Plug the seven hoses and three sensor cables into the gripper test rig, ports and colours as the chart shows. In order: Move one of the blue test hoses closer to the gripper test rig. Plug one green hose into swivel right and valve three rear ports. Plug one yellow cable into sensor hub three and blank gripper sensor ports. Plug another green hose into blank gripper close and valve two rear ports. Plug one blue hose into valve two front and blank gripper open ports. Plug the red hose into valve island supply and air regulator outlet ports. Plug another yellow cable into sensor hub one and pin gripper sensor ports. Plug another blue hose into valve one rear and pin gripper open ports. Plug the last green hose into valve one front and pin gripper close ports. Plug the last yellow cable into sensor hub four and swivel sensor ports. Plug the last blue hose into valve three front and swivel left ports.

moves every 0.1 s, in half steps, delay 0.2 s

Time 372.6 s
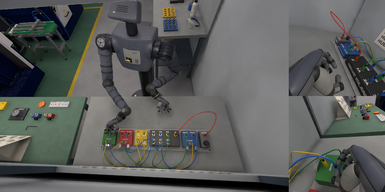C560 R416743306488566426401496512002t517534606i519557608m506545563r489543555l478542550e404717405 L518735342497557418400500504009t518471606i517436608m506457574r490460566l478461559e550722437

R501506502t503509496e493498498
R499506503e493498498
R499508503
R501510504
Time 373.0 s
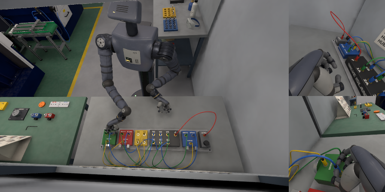C560 R417744306489566426401497513002t517534606i519557608m506545563r489543555l478542550e404717405 L518735342497557418400500504009t518471606i517436608m506457574r490460566l478461559e550722437

R502512506t501511494i501490494
R501510504502498499500t501513493i502488493
Rt501515492i502486492
Rt501517491i504485491
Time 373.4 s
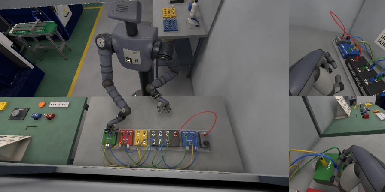C560 R416745307489566426401497513002t520534606i519557608m506545563r489543555l478542550e404717405 L518735342497557418400500504009t518471606i517436608m506457574r490460566l478461559e550722437

Rt501519489i504483489
Ri504482488
R500508500t501522486i505479485
R498518501t501524484i505478483
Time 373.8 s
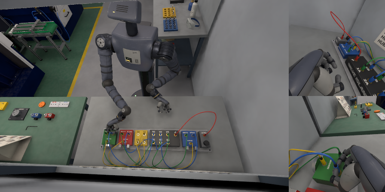C560 R416745307489566426401497512002t520535606i518558608m506545563r489543555l478542550e403717406 L518735342497557418400500504009t518471606i517436608m506457574r490460566l478461559e550722437

R498528501t501525483i505477483
R498528501
R496528501i505477483
R498528501
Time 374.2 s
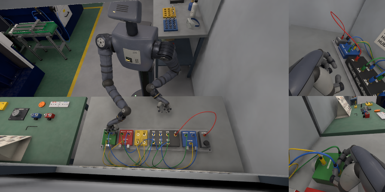C560 R416746307489566425401497512002t521535606i519558608m506545563r489543555l478542550e404717406 L519735343497557418400500504009t518471606i517436608m506457574r490460566l478461559e550722437

R499528503
R499528503 L499500496
R500522500
R500522500
